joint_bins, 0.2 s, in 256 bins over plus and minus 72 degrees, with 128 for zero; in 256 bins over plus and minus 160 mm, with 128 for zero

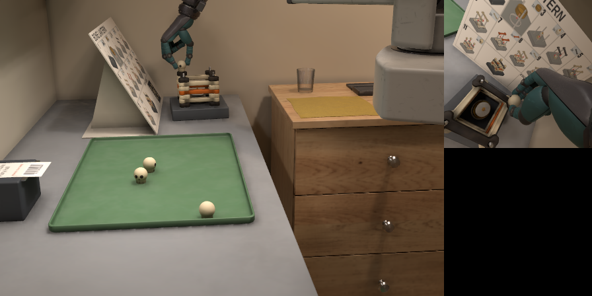R joints 29 88 276 21 -75 -60, 762 -319 143, -20 -10 -98, 86 46 -22, 20, tips 15 30 122, 24 65 123, 6 64 123, -8 29 70, -16 29 60. Torso joints 709. Base. Camera -7 1170 431, 38 -87 -31, -92 -39 -2

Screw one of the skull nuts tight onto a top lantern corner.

126 128 112 113 140 176 13 128 128 128 128 128 128 128 128 128 128 128 127 128 128 128 128 128 128 128
